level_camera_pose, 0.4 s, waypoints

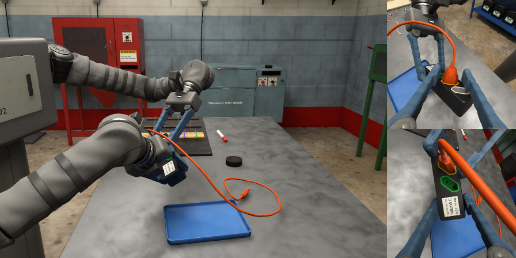R -55 348 718, 34 60 72, 84 -55 6, 49. L -86 286 777, -41 61 -68, -79 14 60, 48. Camera 466, 0 31 95, 100 0 0
R486587429534560572584445506049 L479571444459561432421514560048

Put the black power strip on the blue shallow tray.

R486587429534560572584446506039 L486564448460561431414501551060
